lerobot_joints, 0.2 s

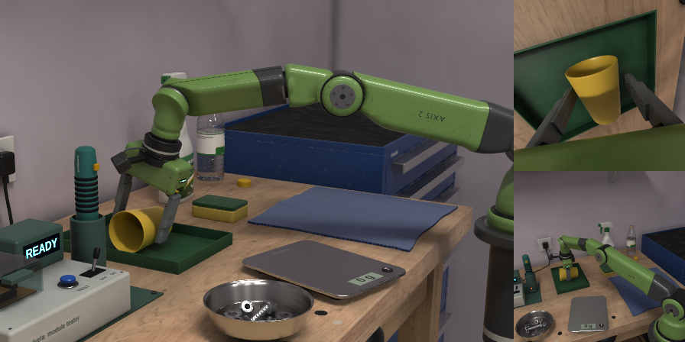R joints -27 71 28 -30 77 99, 600 267 921, 30 0 -95, 95 -2 30, 84. Camera -223 1440 1359, 44 -87 -23, -89 -46 2
{"j1.pos": -26.8, "j2.pos": 71.1, "j3.pos": 27.9, "j4.pos": -30.2, "j5.pos": 77.0, "j6.pos": 98.8, "grip.pos": 81}

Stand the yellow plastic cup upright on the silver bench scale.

{"j1.pos": -26.9, "j2.pos": 71.2, "j3.pos": 27.7, "j4.pos": -30.3, "j5.pos": 77.2, "j6.pos": 98.8, "grip.pos": 42}
